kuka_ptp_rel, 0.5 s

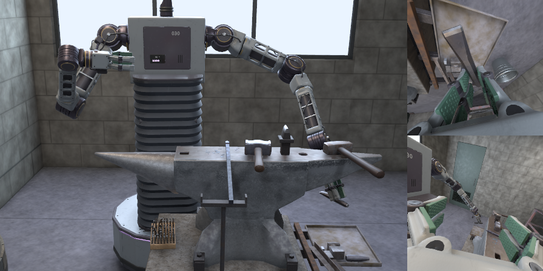R joints 18 29 1 117 -61 86 -47, 450 -128 1099, -14 99 -7, 99 14 -2, 112. L joints 21 69 -57 70 45 -21 51, 541 673 572, 53 23 -82, -40 92 0, 20. Torso joints 280. Camera 2102 -12 1310, -95 9 -29, 9 100 1

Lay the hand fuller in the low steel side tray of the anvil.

R: PTP_REL {A1 0.07, A2 0.00, A3 -0.02, A4 0.03, A5 0.00, A6 -0.03, A7 0.08}
L: PTP_REL {A1 1.67, A2 -2.81, A3 -1.37, A4 -5.19, A5 3.14, A6 1.73, A7 -4.09}
L: GRIP(0.0)
